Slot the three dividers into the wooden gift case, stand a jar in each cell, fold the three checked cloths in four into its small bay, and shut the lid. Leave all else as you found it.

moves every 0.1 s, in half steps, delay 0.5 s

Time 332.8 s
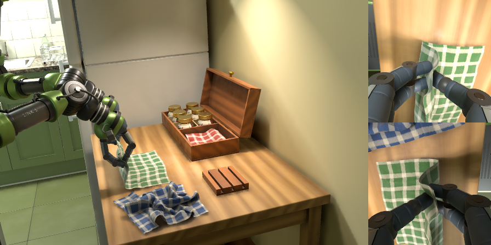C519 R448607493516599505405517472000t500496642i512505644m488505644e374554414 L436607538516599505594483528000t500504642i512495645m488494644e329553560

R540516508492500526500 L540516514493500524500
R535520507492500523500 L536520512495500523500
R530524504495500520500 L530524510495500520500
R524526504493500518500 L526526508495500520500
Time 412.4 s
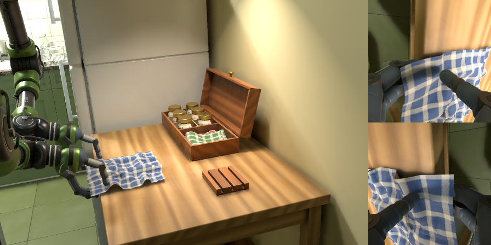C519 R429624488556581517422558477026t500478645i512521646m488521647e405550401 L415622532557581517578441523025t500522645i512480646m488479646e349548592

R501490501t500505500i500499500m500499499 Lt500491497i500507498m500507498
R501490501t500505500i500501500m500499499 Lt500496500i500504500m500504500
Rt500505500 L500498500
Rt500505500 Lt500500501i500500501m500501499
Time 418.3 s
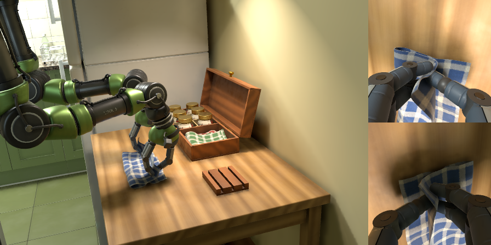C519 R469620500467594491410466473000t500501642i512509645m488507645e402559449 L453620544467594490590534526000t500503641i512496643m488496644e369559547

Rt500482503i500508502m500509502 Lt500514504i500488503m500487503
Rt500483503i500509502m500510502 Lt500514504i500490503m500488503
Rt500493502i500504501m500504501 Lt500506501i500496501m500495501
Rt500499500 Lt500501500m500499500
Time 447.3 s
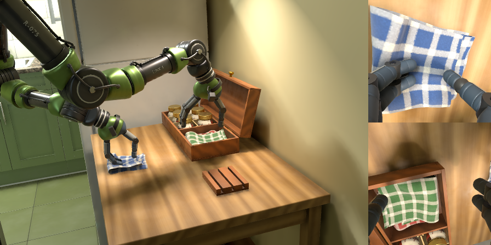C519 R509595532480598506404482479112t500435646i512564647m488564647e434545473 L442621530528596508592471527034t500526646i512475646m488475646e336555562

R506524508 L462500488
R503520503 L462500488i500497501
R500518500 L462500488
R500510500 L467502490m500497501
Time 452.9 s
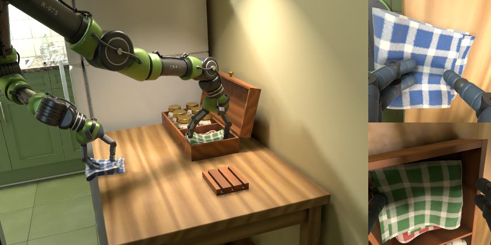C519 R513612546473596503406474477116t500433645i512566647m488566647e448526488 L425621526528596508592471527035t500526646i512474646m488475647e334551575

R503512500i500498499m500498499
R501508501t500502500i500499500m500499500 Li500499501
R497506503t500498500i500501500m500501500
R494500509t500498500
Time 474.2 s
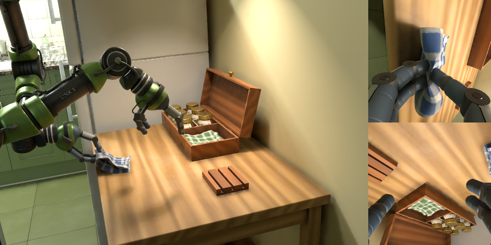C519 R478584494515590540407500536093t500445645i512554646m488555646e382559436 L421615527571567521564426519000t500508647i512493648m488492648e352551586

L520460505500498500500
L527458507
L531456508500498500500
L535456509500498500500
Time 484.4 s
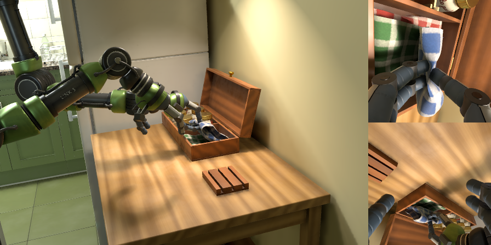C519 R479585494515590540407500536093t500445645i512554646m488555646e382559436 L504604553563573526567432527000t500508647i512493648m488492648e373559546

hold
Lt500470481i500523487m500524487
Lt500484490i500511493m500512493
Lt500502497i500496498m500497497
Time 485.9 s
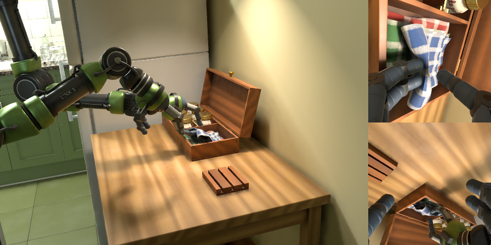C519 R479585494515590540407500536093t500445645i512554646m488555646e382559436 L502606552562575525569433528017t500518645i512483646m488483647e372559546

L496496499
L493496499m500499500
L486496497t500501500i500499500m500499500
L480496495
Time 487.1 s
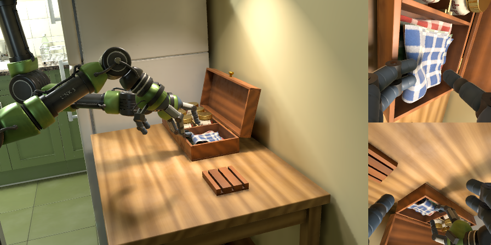C519 R478584494515590540407500536093t500445645i512554646m488555646e382559436 L498605551562575525569433528033t500526645i512475647m488475647e368559547

L465474499499498499500t500502500i500498500m500498500
L463470500496496499500
L462462505489490500500t500502500i500498500m500498500
L461456512482484502500
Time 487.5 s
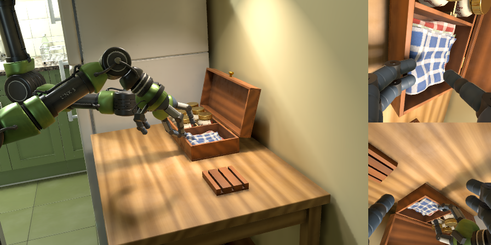C519 R479585494515590540407500536093t500445645i512554646m488555646e382559436 L494604550562575525569433528035t500527645i512475647m488475647e364560547

L461448517475478503500t500502500i500498500m500498500
L461446520472476503500
L461444520470474505500t500502500i500498500m500498500
L459444522470474505500
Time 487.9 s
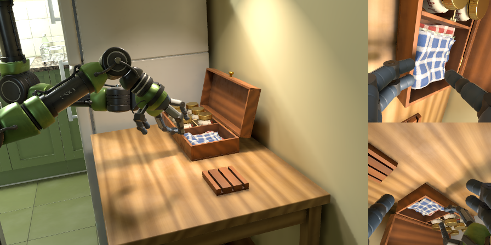C519 R478584494515590540407500536093t500445645i512554646m488555646e382559436 L489600550562575525568433530038t500528646i512473647m488473647e359560548

L462450522470476505500
L469458517476480505500
L478470512483486503500
hold
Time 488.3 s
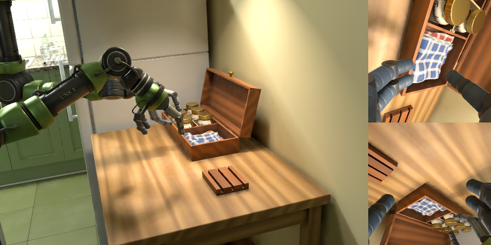C519 R478585494515590540407500536093t500445645i512554646m488555646e382559436 L482591553557579521564441549043t500530646i512471647m488471647e354559549

L494492503497496500500
hold
L499498499
hold
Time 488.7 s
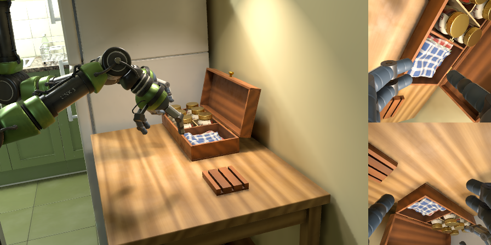C519 R478584494515590540407500536093t500445645i512554646m488555646e382559436 L477585556553583516559450563044t500531646i512470647m488470647e352559549

L499498499
L503494503499498499500
L510490510497494500500
L521480518492488500500
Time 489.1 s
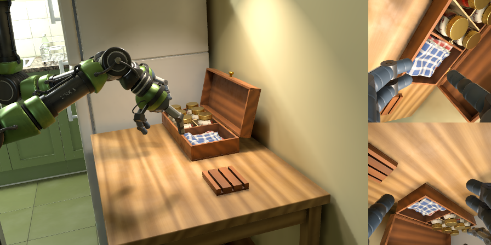C519 R479585494515590540407500536093t500445645i512554646m488555646e382559436 L476583556553584515558452566044t500531646i512470647m488470647e352559549

L534472525489484500500
L544464532484480499500
L553458538482476499500
L557454542482474499500
L557452542480472500500
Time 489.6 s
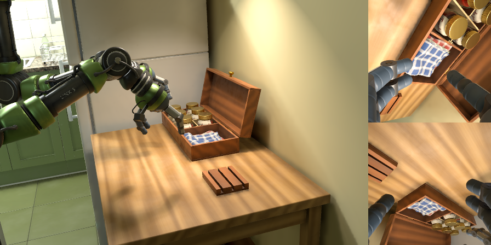C519 R478584494515590540407500536093t500445645i512554646m488555646e382559436 L476583556553584515557452567044t500531646i512470647m488470647e353559549

L557452542480474500500
L556452543480474500500
L557452545482474499500
L558454543482472499500
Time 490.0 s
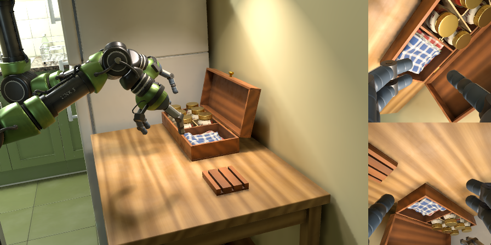C519 R479585494515590540407500536093t500445645i512554646m488555646e382559436 L483578561551585514549458576044t500531646i512470647m488470647e362560548

L558456543480472500500
L560460542480472503500
L560464542482470504500
L563468542483470509500
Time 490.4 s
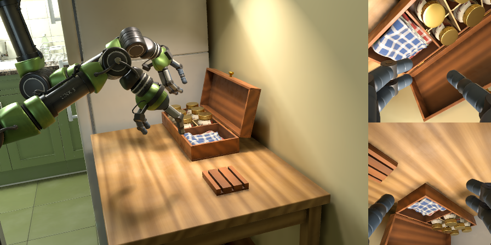C519 R479585494515590540407500536093t500445645i512554646m488555646e382559436 L493570568549586511537467587044t500531646i512470647m488470647e378558548

L564472540485470510500
L566474542483470512500
L564476540483470512500
L561478540483472512500
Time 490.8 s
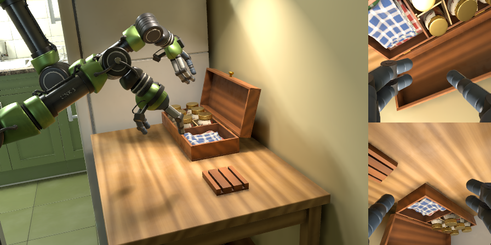C519 R479584494515590540407500536093t500445645i512554646m488555646e382559436 L503563575547588509523477595044t500531646i512470647m488470647e393554549

L557482536487476510500
L553486532489480509500
L547490526493486507500
L544494524494490506500
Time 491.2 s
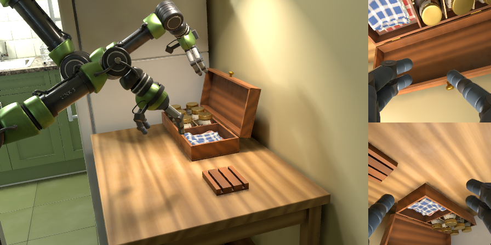C519 R479585494515590540407500536093t500445645i512554646m488555646e382559436 L515559583540591508505489599044t500531646i512470647m488470647e415543553

L541498521496492507500
L540500519496494507500
L536500518497494506500
L533500515497496503500
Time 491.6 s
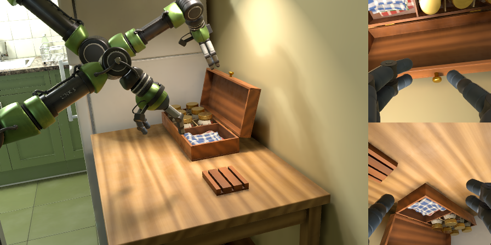C519 R479585494515590540407500536093t500445645i512554646m488555646e382559435 L523556588534594506493496600044t500531646i512470647m488470647e425534556

L524498512497496503500
L516498510
L507498504
hold
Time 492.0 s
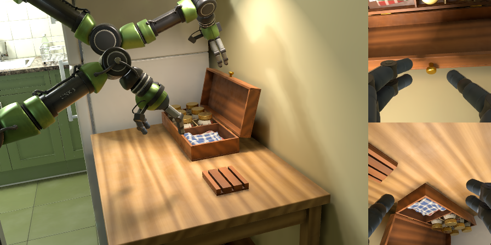C519 R478584494515590540407500536093t500445645i512554646m488555646e382559435 L531556592530595505488499599044t500531646i512470647m488470647e434525559

hold
hold
L497502500t500499500i500501500m500501500
L500506500t500497500i500503500m500503500
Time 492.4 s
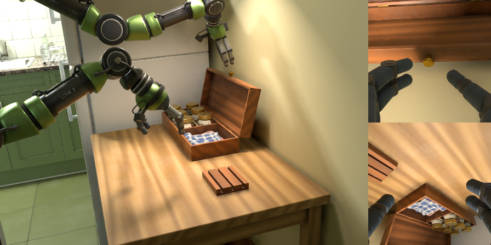C519 R479585494515590540407500536093t500445645i512554646m488555646e382559435 L536556594527596504486500599044t500531646i512470647m488470647e439518560

L501514501t500495499i500504499m500504499
L504518501t500497500i500503500m500504500
L504522501t500497499i500503499m500503499
L506524500t500492498i500506499m500507499
L506526500t500499500i500501500m500501500
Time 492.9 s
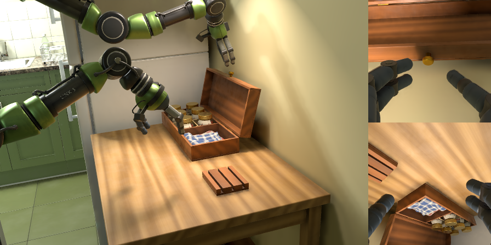C519 R478584494515590540407500536093t500445645i512554646m488555646e382559435 L536557594527596504486500599043t500531646i512470647m488470647e439517561

L506526500t500495499i500504499m500504499
L504526501t500501502i500501501m500500501
L503524500t500497500i500503500m500503500
L503520500t500501501i500500501m500500501
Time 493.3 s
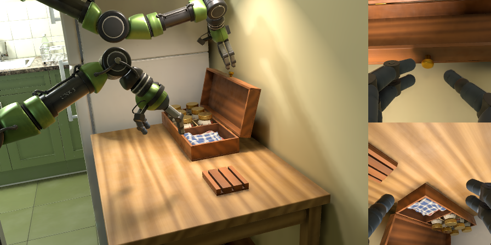C519 R479585494515590540407500536093t500445645i512554646m488555646e382559435 L537560595527596504486500599035t500527645i512474646m488475646e440516561

L500514500
L500506500m500499500
hold
hold
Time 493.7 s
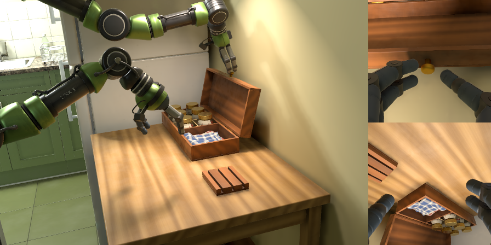C519 R479584494515590540407500536093t500445645i512554646m488555646e382559435 L539565595527596504486500599028t500523645i512478646m488478646e440515561

L497500500t500496500i500504500m500504500
hold
Lt500495500i500505500m500505500
Lt500495500i500505500m500505500
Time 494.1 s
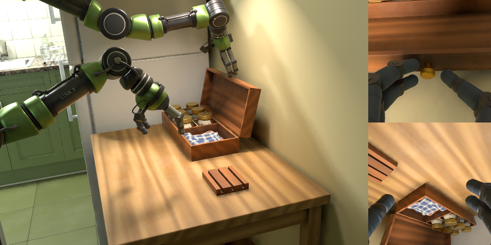C519 R479584494515590540407500536093t500445645i512554646m488555646e382559435 L539567595527596504486500599028t500523645i512478646m488478647e441514561

Lt500495500m500505500
Lt500495500i500505500m500505500
Lt500495500i500505500m500505500
Lt500500501m500505500
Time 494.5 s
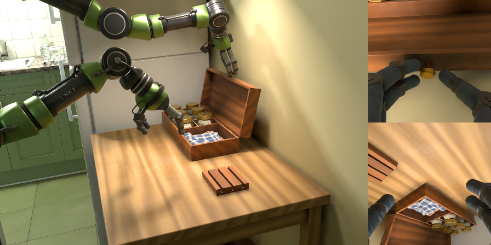C519 R478585494515590540407500536093t500445645i512554646m488555646e382559435 L540567595527596504486500599022t500520645i512480646m488481646e441514561

Lt500497499i500502499m500502499
Lt500491496i500506497m500506497
Lt500484492i500511495m500510495
Lt500483492i500512496m500512495
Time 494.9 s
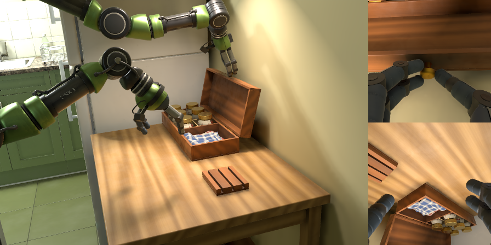C519 R479584494515590540407500536093t500445645i512554646m488555646e382559435 L539567595527596504486500599012t500515645i512484646m488486647e441514561

Lt500490496i500508498m500508497
hold
Li500508497
hold
hold
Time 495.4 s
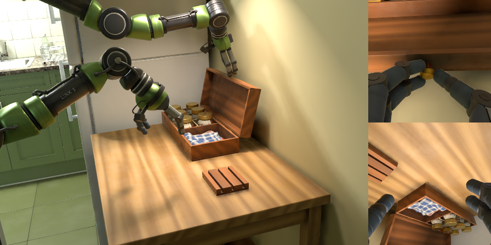C519 R479585494515590540407500536093t500445645i512554646m488555646e382559435 L540567595527596504486500599008t500512645i512486646m488488646e441514561

L491496497
L484494496500500497500
L479492493
L474492492501500496500
L472490492501500496500t500489495m500508497
L469490492501500496500t500490496
L467492490500500494500
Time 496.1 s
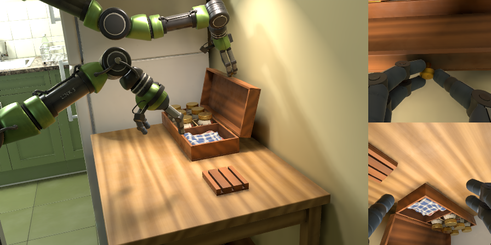C519 R479585494515590540407500536093t500445645i512554646m488555646e382559435 L539567595527596504485500599008t500512645i512486646m488488646e441514561

L463492489
L460492489500500494500
L459492488500500494500
L456494488501500493500
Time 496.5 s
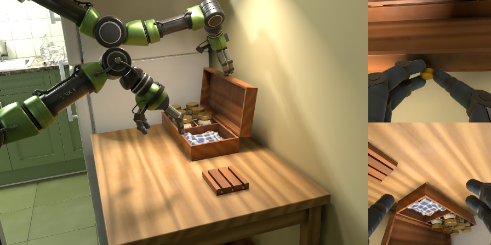C519 R478584494515590540407500536093t500445645i512554646m488555646e382559435 L536566594530595505485500599008t500512645i512486646m488488646e437520560

L455496486501500493500
L452498486501500493500
L450500485501500490500
L447502485501500487500i500510496
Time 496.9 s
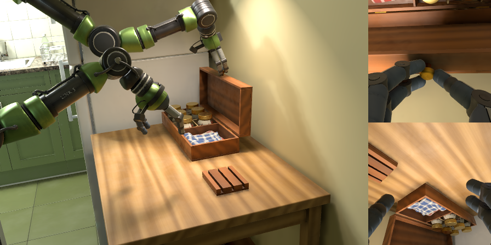C519 R479585494515590540407500536093t500445645i512554646m488555646e382559435 L530565592533594505485500599008t500512645i512486646m488488646e431528559

L447506485501500484500
L446508484503500483500
L446512484503500483500t500488495i500511496m500509497
L446514484503500483500t500486494i500512495m500510496
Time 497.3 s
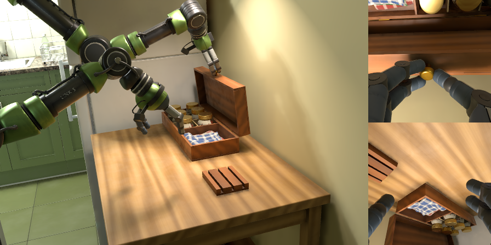C519 R478584494515590540407500536093t500445645i512554646m488555646e382559435 L523564590537593505486500599008t500512645i512486646m488488646e424535557

L446518484503500483500t500485493m500511496
L446520484503500483500
L446524484504500482500
L447528485503500480500
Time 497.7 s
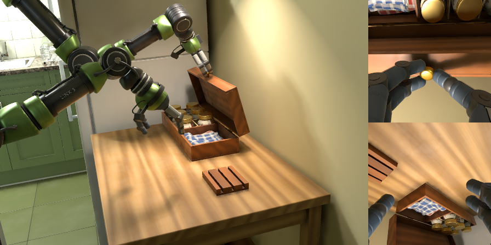C519 R478584494515590540407500536093t500445645i512554646m488555646e382559435 L515565588545589506486500599008t500512645i512486646m488488646e413544555

L447530485503500477500
L450532485503500477500
L452534486503500477500
L455536486503500477500
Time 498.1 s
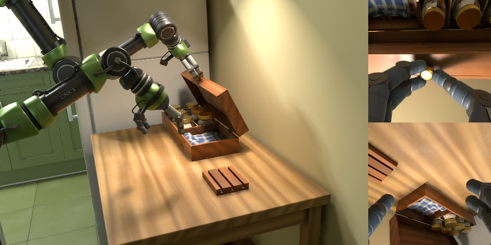C519 R478584494515590540407500536093t500445645i512554646m488555646e382559436 L506567585553584508486500599007t500512644i512487646m488489646e401551553

L457538486503500477500
L459540488503500477500
L462542488503500477500
L464542488503500477500
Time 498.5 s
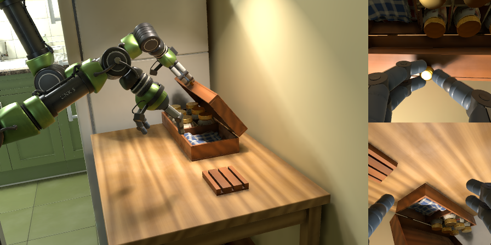C519 R478584494515590540407500536093t500445645i512554646m488555646e382559436 L498572583563577509486500599006t500511644i512488645m488489646e386556551

L469542489504500479500t500487495
L470542490503500480500
L473542490503500483500
L477542492503500486500
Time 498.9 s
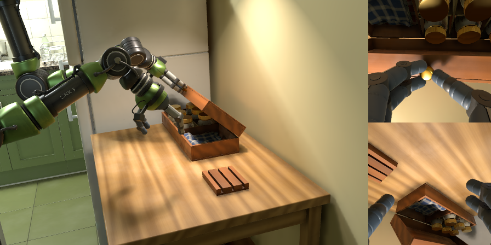C519 R478584494515590540407500536093t500445645i512554646m488555646e382559436 L491577581573568510486500599006t500511644i512488645m488488646e371559549

L480540492501500487500
L483538495501500490500
L486538495501500490500
L489536494500500492500
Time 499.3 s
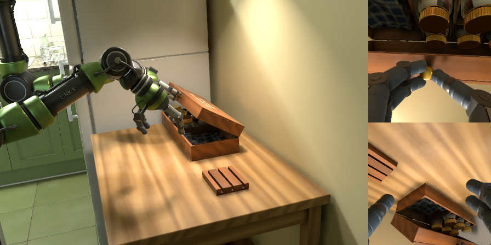C519 R478584494515590540407500536093t500445645i512554646m488555646e383559436 L486583579580558512486500599006t500511644i512488645m488488646e359560548

R500500500 L490534496500500492500t500488494m500512495
L493530496500500492500
L494528497501500493500
L497526497501500493500
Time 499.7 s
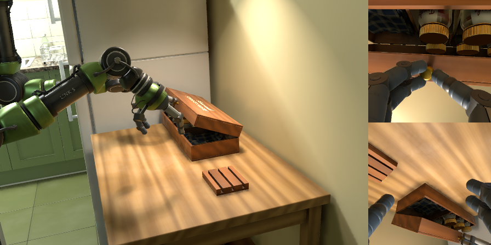C519 R478584494515590540407500536093t500445645i512554646m488555646e382559436 L482589578584553513485500599005t500511644i512488645m488489646e352559547

L497522497
L500516497
hold
hold
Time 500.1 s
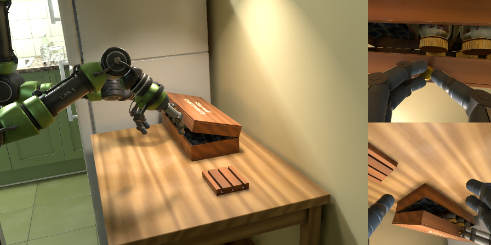C519 R478584494515590540407500536093t500445645i512554646m488555646e382559436 L479594578587548513485500599005t500510644i512489645m488489645e349559547

hold
hold
L503506500500500497500
L501512499501500493500
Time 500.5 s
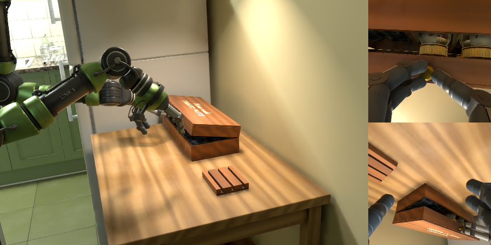C519 R478584494515590540407500536093t500445645i512554646m488555646e383559436 L478597577588546513485500599005t500511644i512489645m488489645e347559547

L500518500501500490500
L500522500501500487500
L500522500501500487500
L499524499501500487500
L501524499501500487500
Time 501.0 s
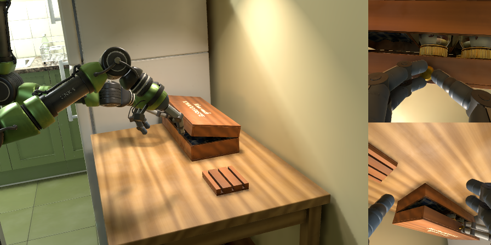C519 R478584494515590540407500536093t500445645i512554646m488555646e383559436 L478598577588545513485500599005t500511644i512489645m488489645e347559547

L501524499500500489500
L501520499501500490500
L501518499501500490500
L504516499
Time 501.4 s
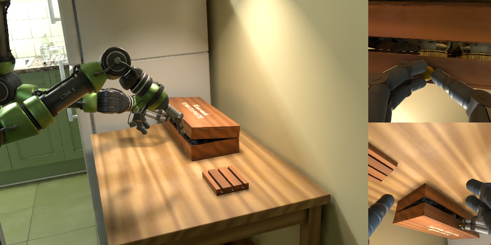C519 R478584494515590540407500536093t500445645i512554646m488555646e383559436 L477601577591539513485500599005t500510644i512489645m488489645e346558547

L504516499500500492500
L504512499
L504510499500500494500
L506508500500500494500
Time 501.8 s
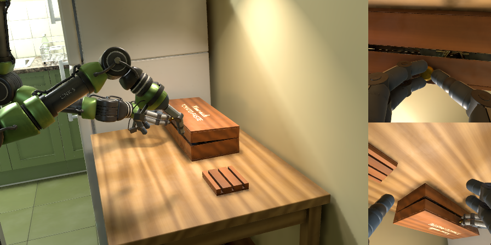C519 R478584494515590540407500536093t500445645i512554646m488555646e383559436 L477605577593534514485500599005t500510644i512489645m488489645e346558547

L506508500
L506508500500500497500
L506508500
L506508500500500500500
